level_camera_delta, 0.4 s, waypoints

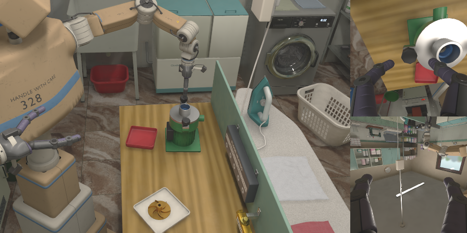R -267 607 699, 66 7 75, -75 -4 66, 126, tips 0 -74 146, 0 74 147. L 95 985 1409, -1 100 0, -4 0 -100, 62, tips 0 44 146, 0 -34 147. Base. Camera 1226, 3 63 78, 100 -5 0

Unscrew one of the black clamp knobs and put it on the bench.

R500500500500500500500 L499515499499523499482t500491500i500507499 B500500500
